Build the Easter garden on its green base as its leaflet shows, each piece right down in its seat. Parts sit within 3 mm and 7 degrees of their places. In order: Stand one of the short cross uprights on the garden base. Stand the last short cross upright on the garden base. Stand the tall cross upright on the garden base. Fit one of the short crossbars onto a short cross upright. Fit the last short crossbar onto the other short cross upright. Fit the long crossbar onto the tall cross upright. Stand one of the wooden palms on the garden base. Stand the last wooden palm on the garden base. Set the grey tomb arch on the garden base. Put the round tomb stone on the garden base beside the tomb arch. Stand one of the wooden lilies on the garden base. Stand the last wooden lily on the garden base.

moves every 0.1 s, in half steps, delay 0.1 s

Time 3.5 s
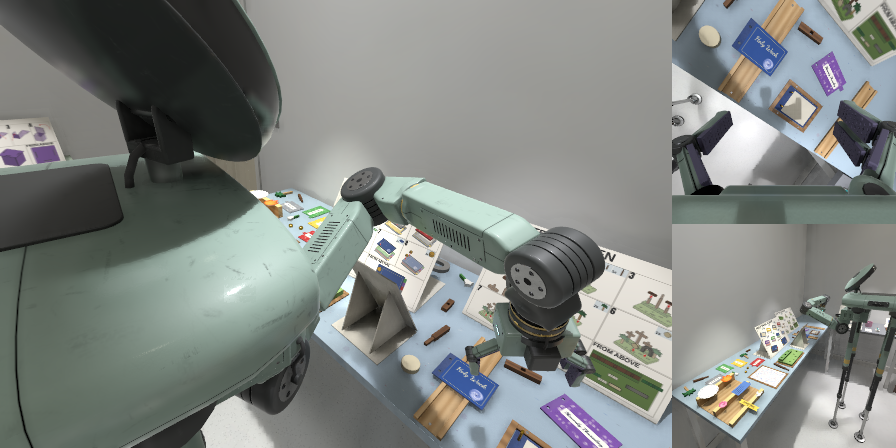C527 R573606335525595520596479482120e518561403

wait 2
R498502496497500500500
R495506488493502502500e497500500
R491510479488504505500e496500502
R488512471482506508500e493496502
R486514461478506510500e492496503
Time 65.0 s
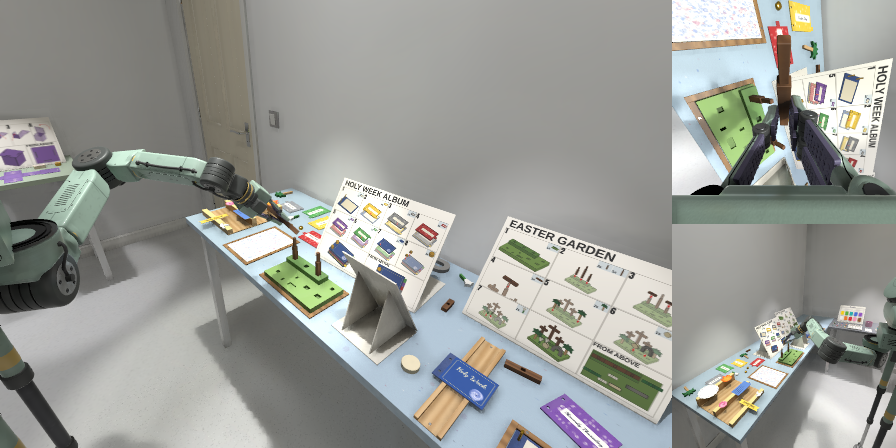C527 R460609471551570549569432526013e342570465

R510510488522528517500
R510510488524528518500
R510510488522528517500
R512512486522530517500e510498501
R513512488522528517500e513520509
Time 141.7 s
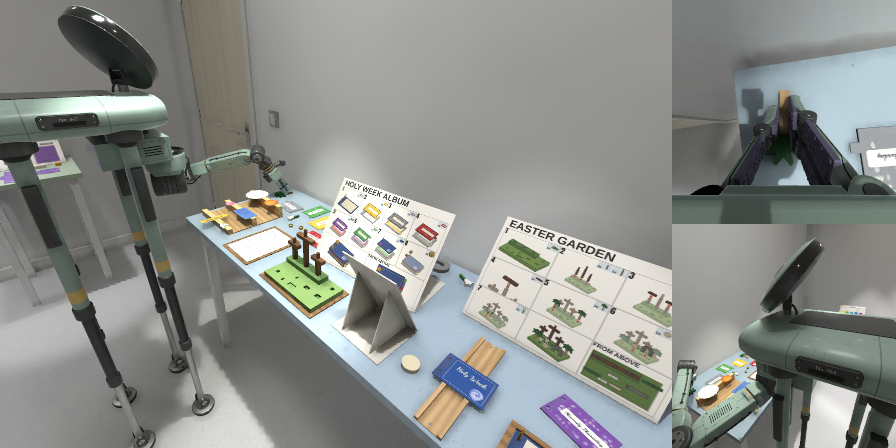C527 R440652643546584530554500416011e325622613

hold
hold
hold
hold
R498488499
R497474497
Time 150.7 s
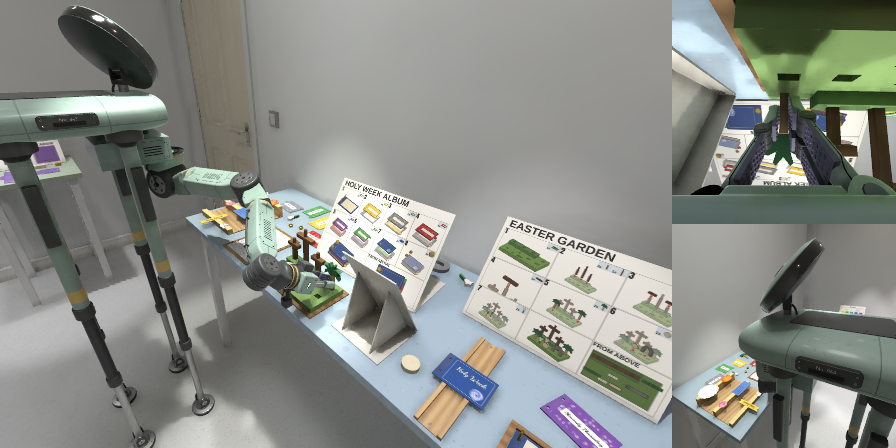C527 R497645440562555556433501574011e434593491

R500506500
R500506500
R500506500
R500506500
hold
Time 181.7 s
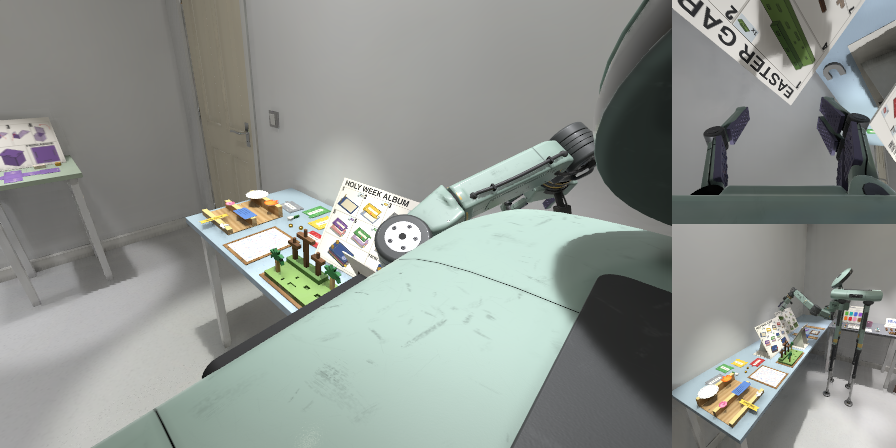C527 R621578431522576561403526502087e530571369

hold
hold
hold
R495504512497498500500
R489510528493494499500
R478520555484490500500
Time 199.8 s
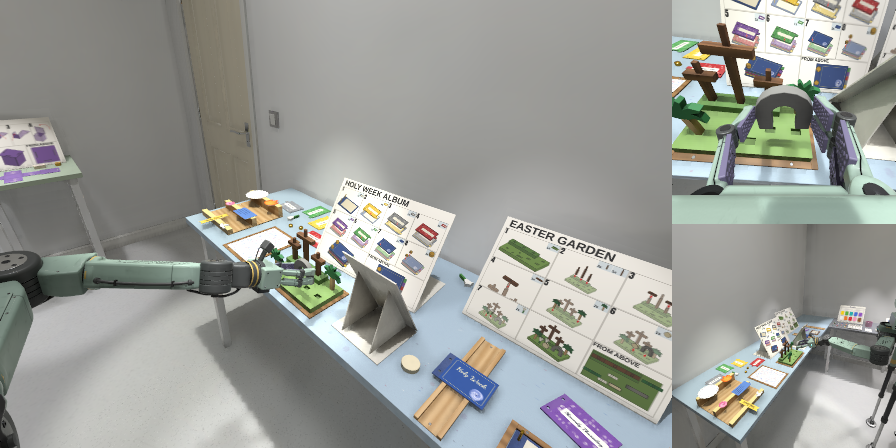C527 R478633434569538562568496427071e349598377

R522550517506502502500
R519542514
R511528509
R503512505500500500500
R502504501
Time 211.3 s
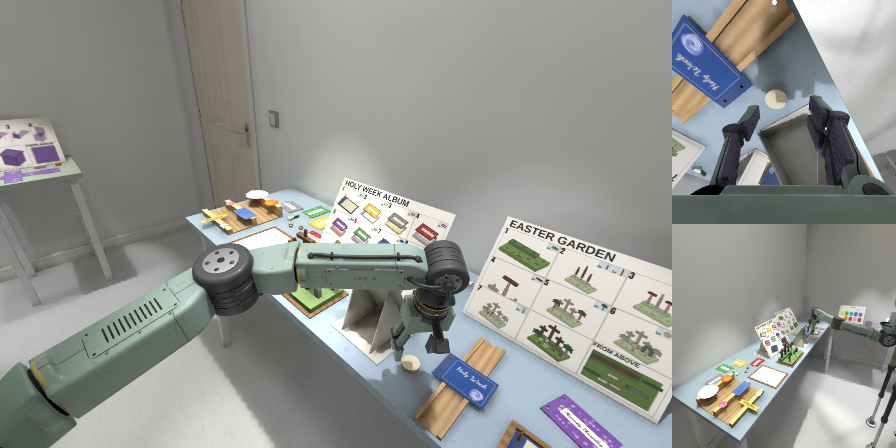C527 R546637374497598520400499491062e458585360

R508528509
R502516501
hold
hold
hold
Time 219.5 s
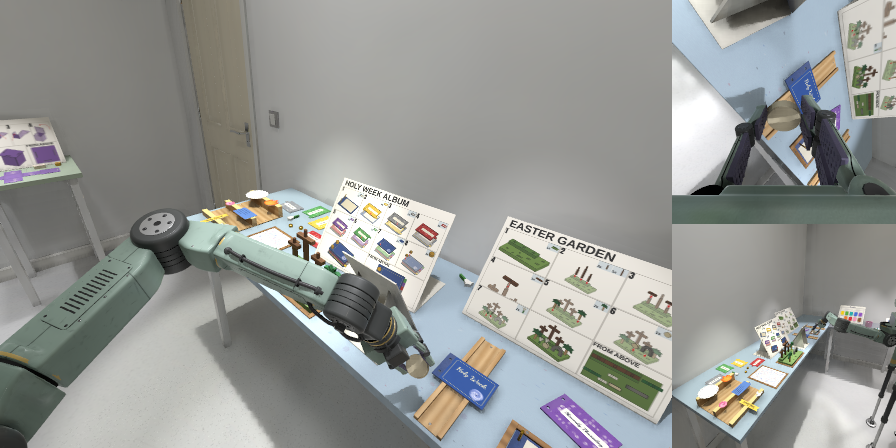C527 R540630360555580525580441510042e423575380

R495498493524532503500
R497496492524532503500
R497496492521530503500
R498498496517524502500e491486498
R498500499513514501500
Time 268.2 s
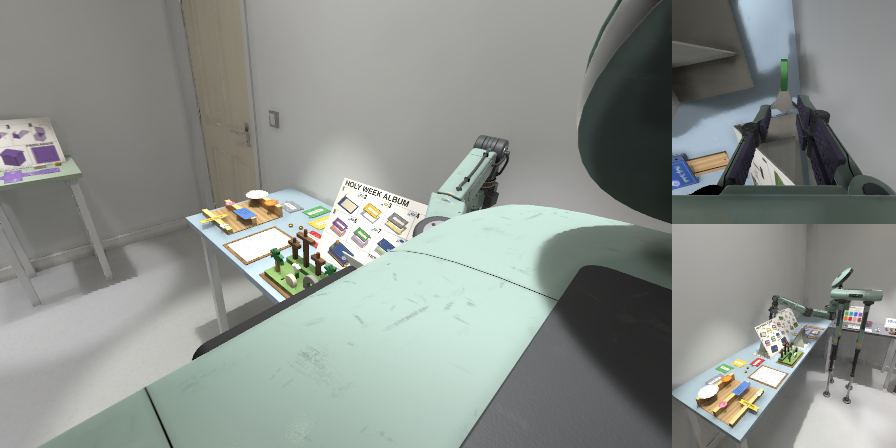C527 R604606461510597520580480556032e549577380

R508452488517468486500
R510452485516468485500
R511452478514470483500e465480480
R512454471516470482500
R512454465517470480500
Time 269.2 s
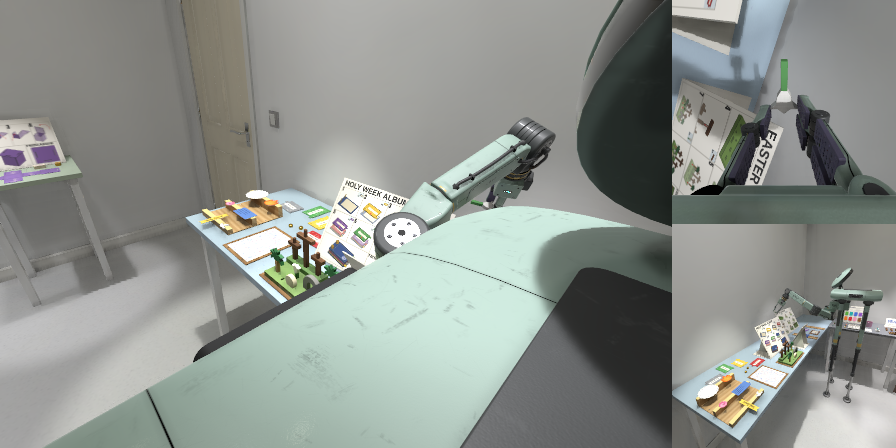C527 R610582446519581555529442576032e529571370

R509470474509484484500
R507482482505490488500
R504492493502494494500
hold
hold
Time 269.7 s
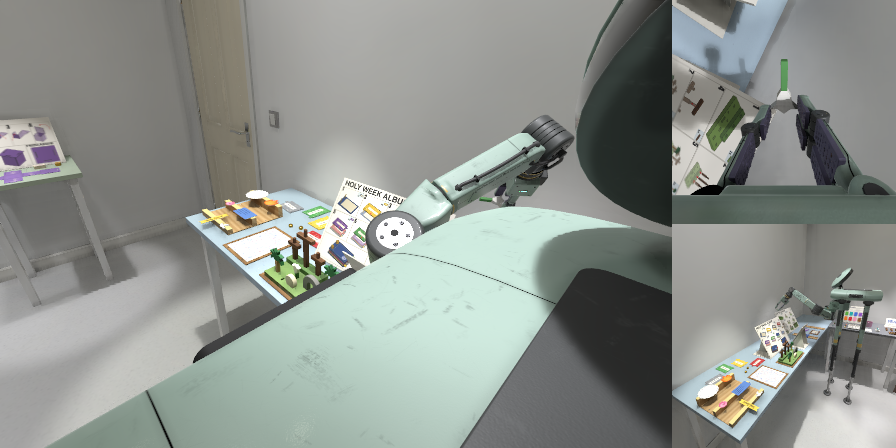C527 R612577441521575562514435574032e526568367

hold
R500500500 B498501500
B494504500
B488508500
B482512500
B475516500
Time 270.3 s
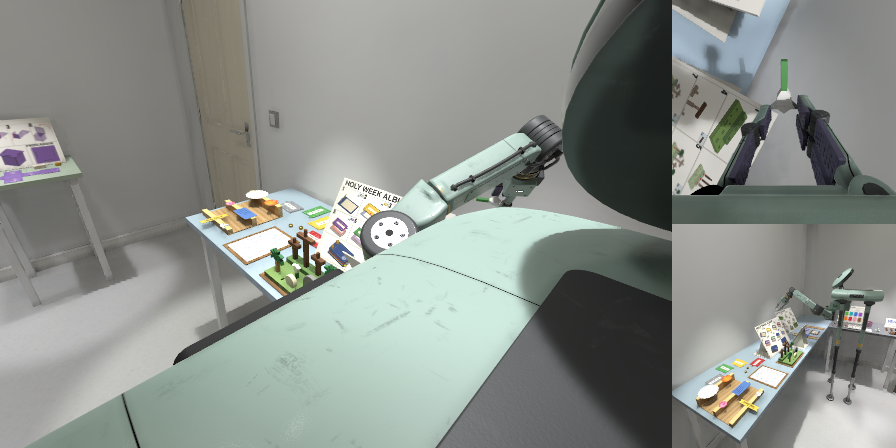C527 R609577441521575562515435574032e523568366

B470520500
B464523499
B459527499
B453530500
B449533500
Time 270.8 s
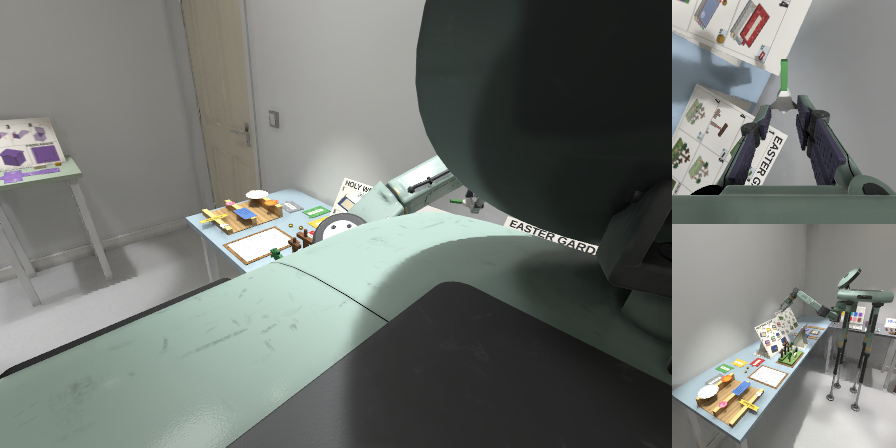C527 R588577437521575562515435574032e504568363

B445535500
B443537499
B439540499
B439540500
B436542500
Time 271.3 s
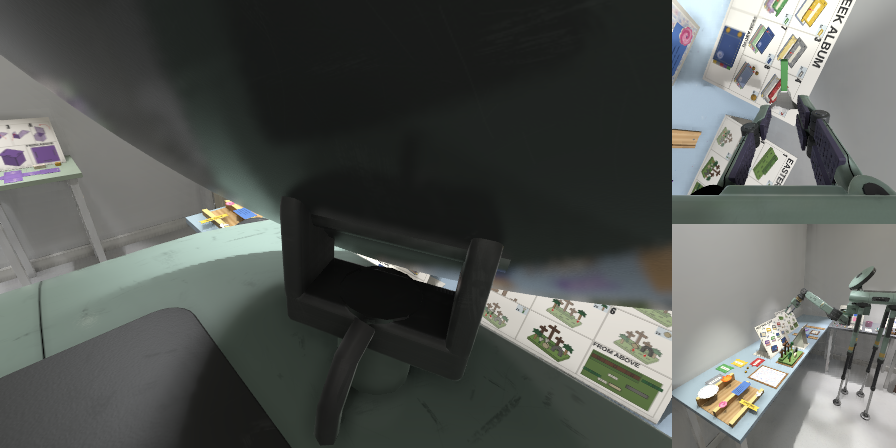C527 R554577432521575562515435574032e471568358

B436541500
B436541499
B438540499
B439540499
B440539500
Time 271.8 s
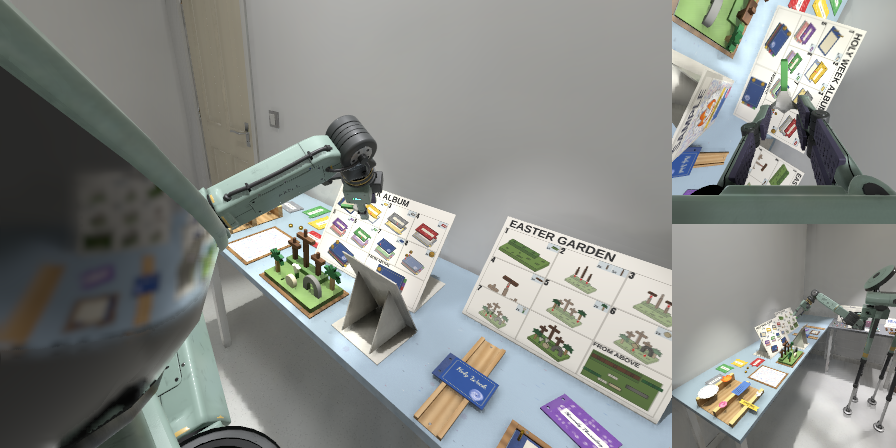C527 R516577425521575562515435574032e433568352

B442538500
B446535500
B450532500
B456528500
B461525499
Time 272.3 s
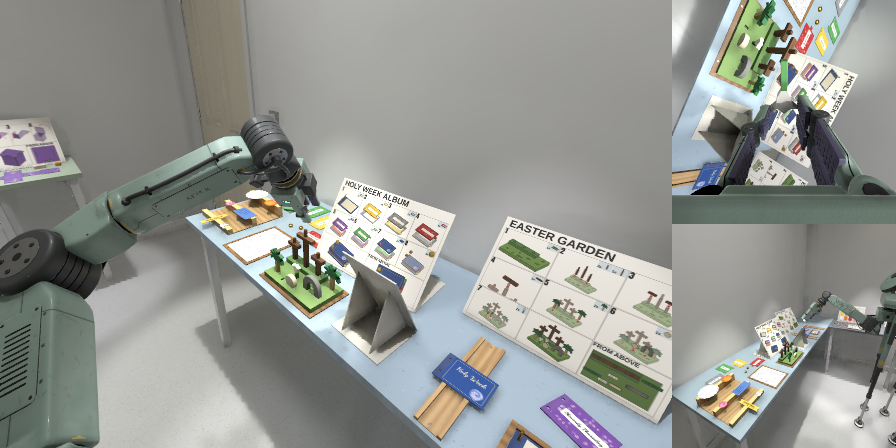C527 R482577420521575562515435574032e398568346

B466523499
B471519500
B477515500
B483511500
B489507500
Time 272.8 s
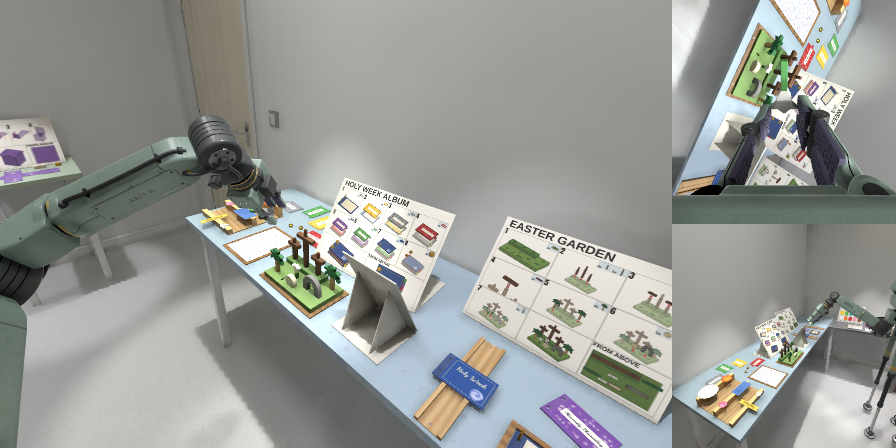C527 R464576417522575562515435574032e379568343

hold
hold
hold
hold
hold
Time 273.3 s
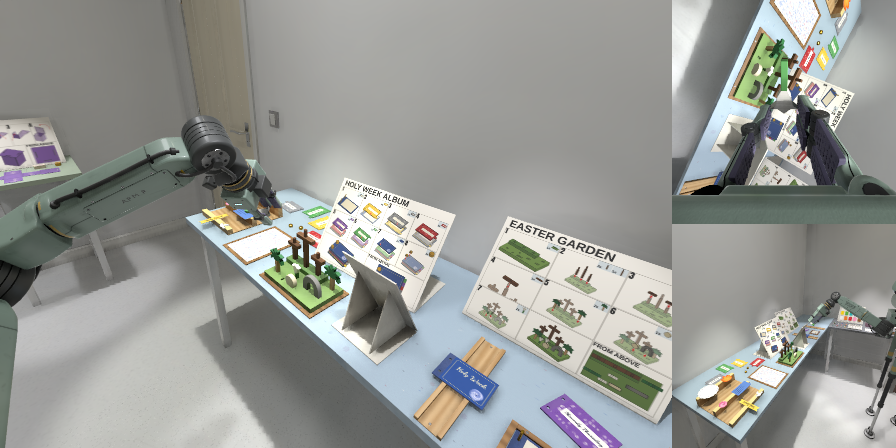C527 R463577417521575562515435574032e376568343

hold
hold
R499504507500498494500
R498506517501498487500
R497514534501496477500
R496518547501492469500
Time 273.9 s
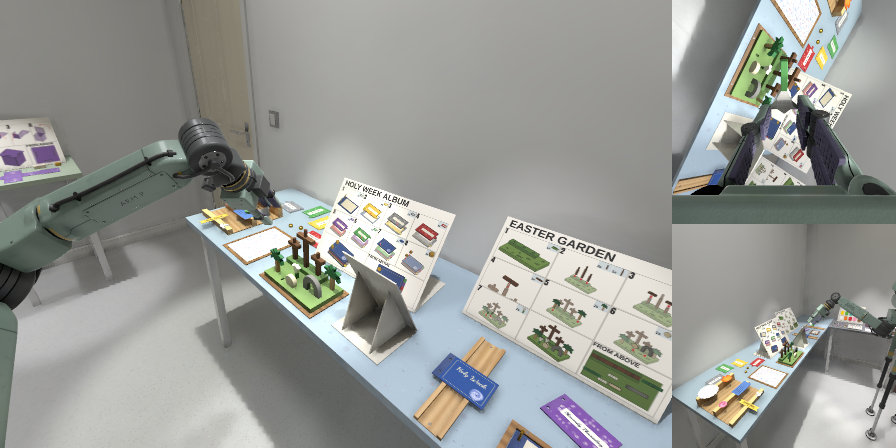C527 R462577419525574562510434574032e375570343

R497522556499492465500
R497522558499492462500
R497524558500492460500e486564507
R496524560500492460500e492560506
R494522559497494461500
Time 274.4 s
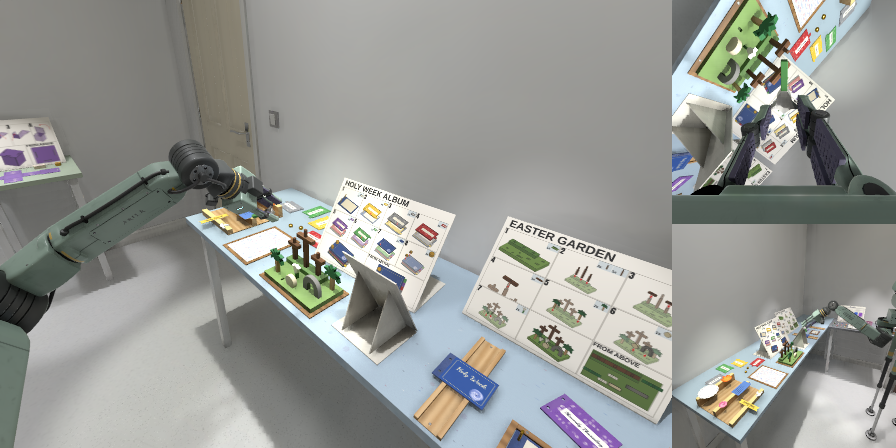C527 R461584435545562564481436575032e371588346

R494524559496494459500
R495526551498494459500
R495528543500494460500
R490532533497494461500
R488538526498496459500
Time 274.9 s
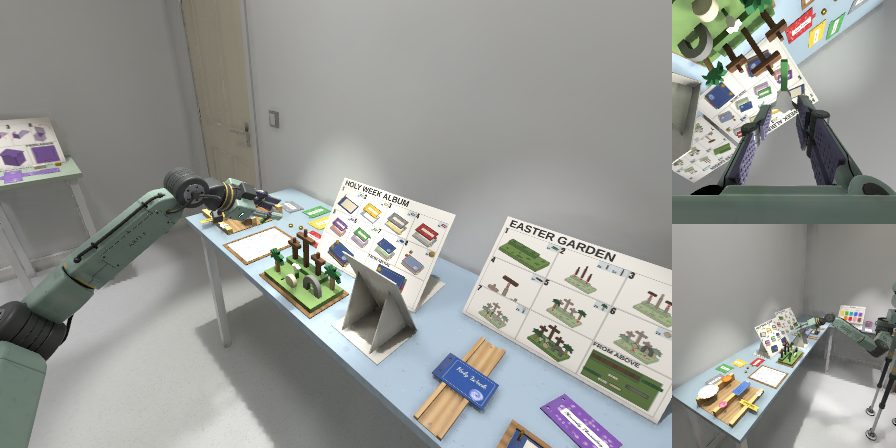C527 R460590447559547565459448575032e372603347

R486540519498496459500e493586481
R486540517498498459500e497582479
R486540517497500461500
R486544519497500461500
R486544517498500459500
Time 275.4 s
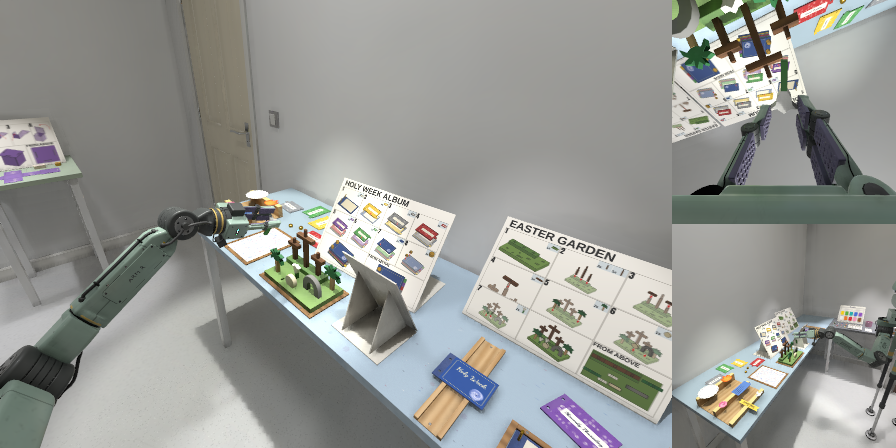C527 R456600452571525566442468575032e371624343

R485546511500500460500
R486560498502500462500
R486574485504500461500e529606448
R485588471506498460500e538618432
R486594464506498463500
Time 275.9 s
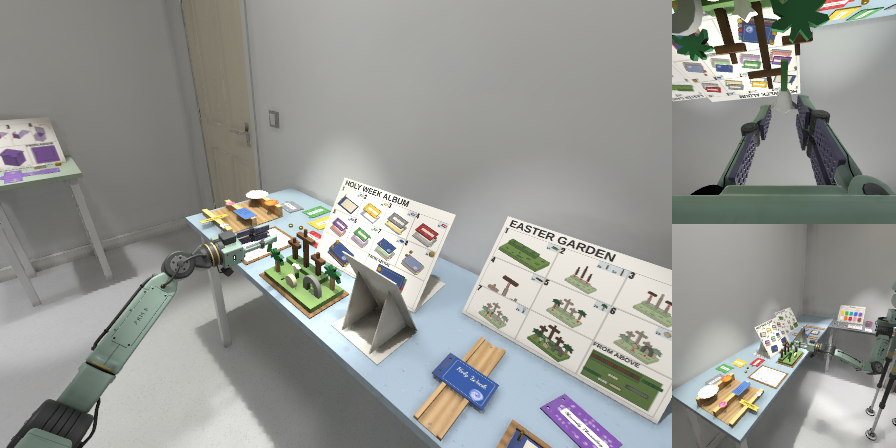C527 R452616452575498566434490575032e377648334

R497588473508500470500
R509576489507500477500
R526556509503500487500
R534538524501500493500
R532524525
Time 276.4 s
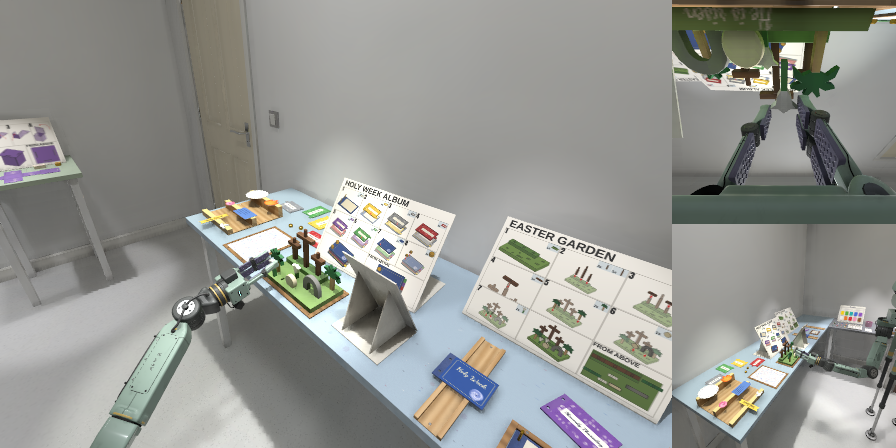C527 R454635449572479566433500574032e392669322

R523516520
hold
R503502503
hold
hold
hold
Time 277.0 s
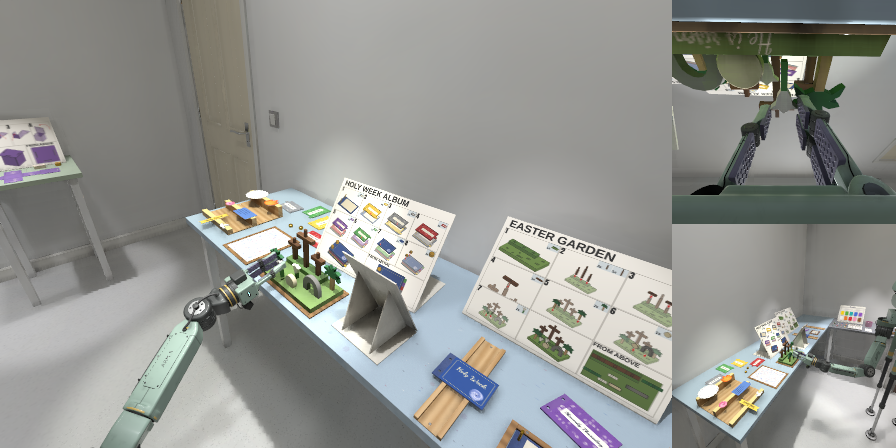C527 R458638452572479566433501574032e396668325

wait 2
R500502500499500502500
R500506500
R500508500
R500510500e494498500
R500508500e494498500
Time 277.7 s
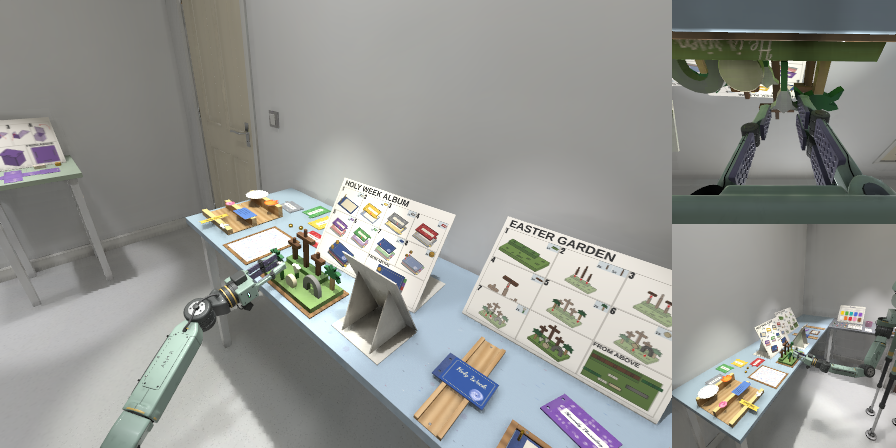C527 R458639452572479566433501574032e396669325

R499506502e497500500
R500506500e503502500
R500506500
hold
hold
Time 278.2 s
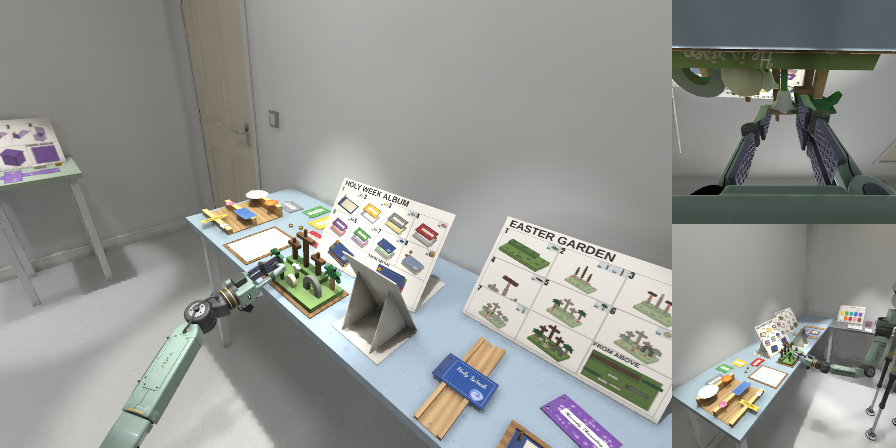C527 R458640452572479566433501574032e396669325

hold
R500504500
R500508500
R500510500
R500508500
hold
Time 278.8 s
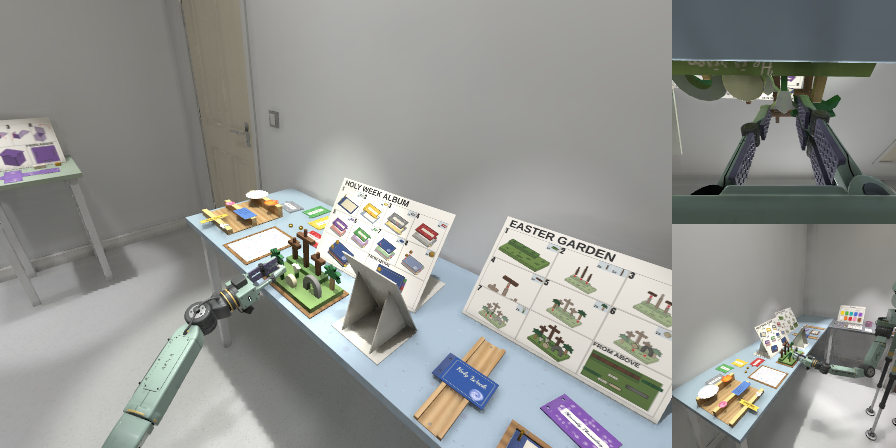C527 R458642452572479566433501574032e396669324

hold
R500500500499500502510
R500500500499500502506
hold
R500500500
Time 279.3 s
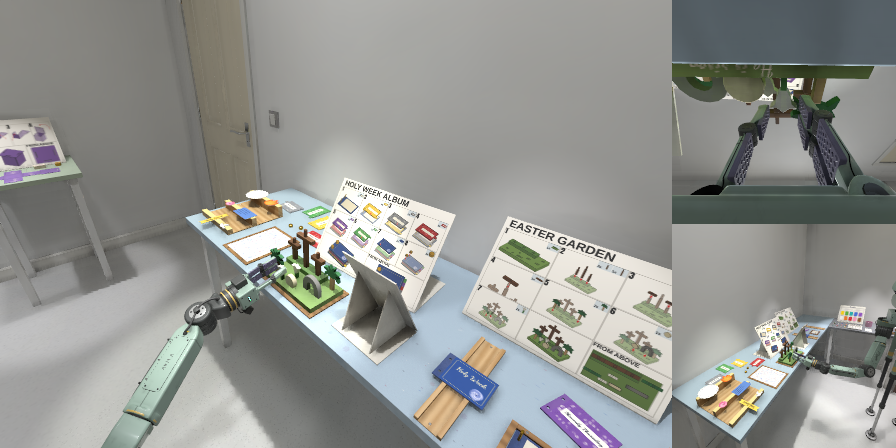C527 R458642452572480566433501574043e396669324

hold
R495498496
R488496490
R477486480
R470476471500500500503
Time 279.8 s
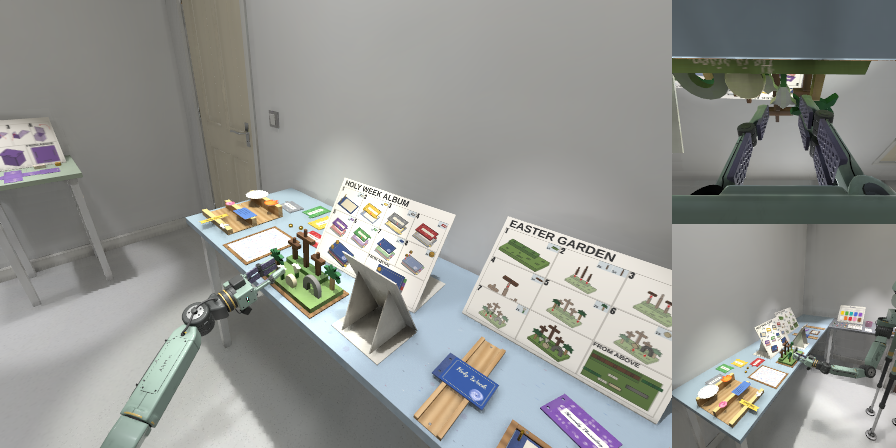C527 R456641450572480566433501574038e395670322

R464462469497500503500
R467456468493502508511
R474452478488502514500e436470500
R483458486482502521521
R489466491476500527500
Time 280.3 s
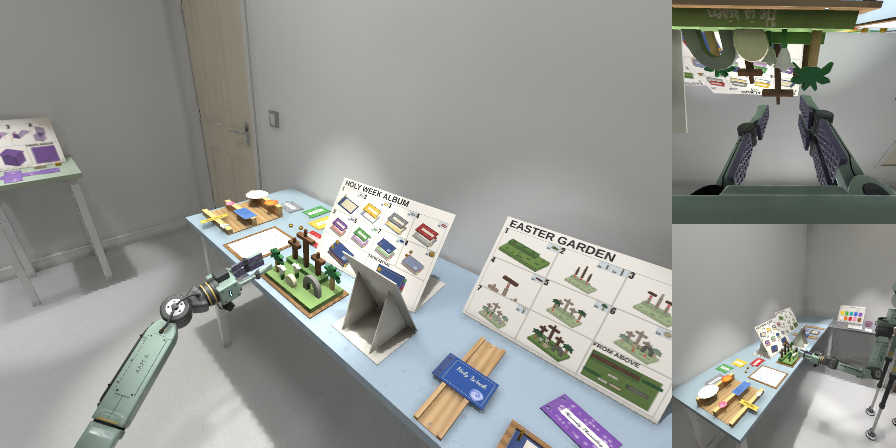C527 R449631444573489567433501574040e386668319

R492470491474500530527
R494470492472500529500
R492470493472500529521
R491470495472500529500e456410541
R492466493474500530513
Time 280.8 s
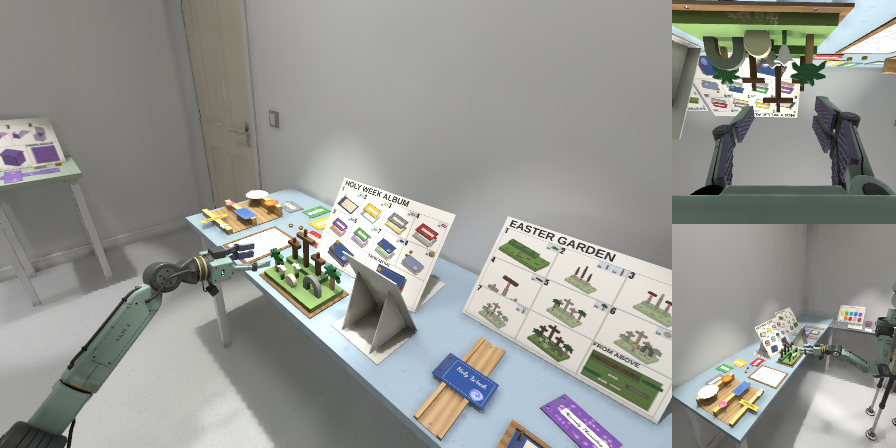C527 R447624442572524566432501574079e370651326

R492468493474500530500
R494468492472500529515
R492470493472500529500
R492472493476502527507
R494478495482502521500
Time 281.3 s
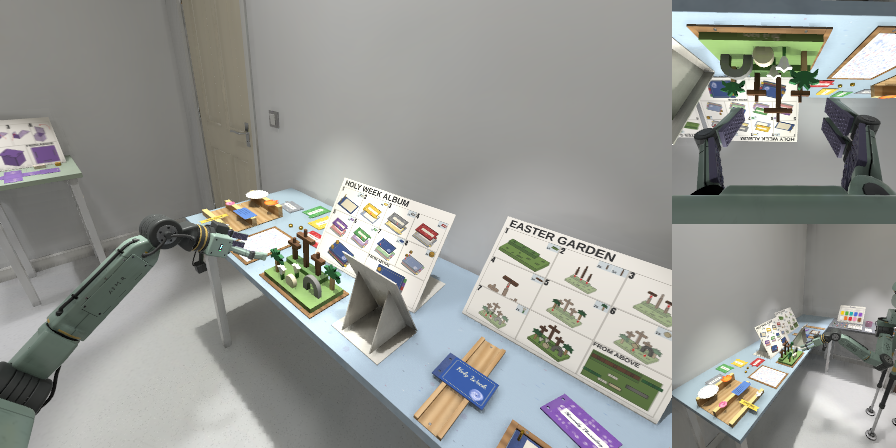C527 R444615440560558555432501573099e365623339

R498484496488500514500
R498494499
R500498500497500503500e499486502
hold
hold
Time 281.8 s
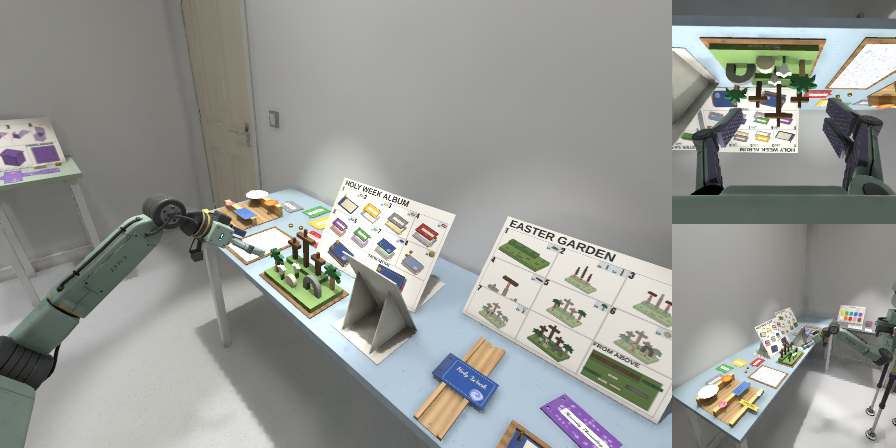C527 R444613439556565551432500574100e366616341

hold
hold
hold
hold
hold
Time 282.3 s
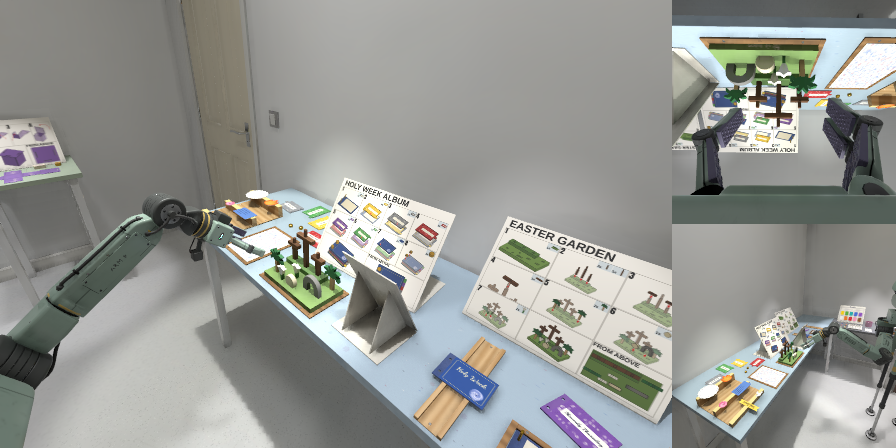C527 R444613439556565551432500574100e365616341

hold
hold
hold
hold
hold
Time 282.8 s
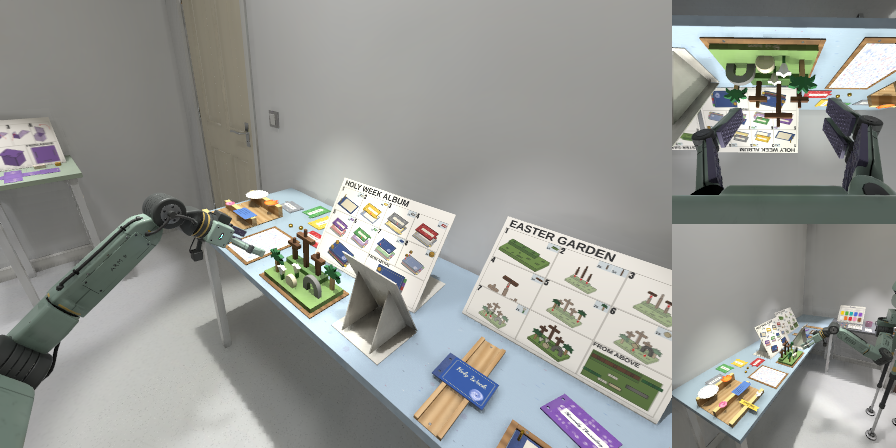C527 R444613439556565551432500574100e365616341

done
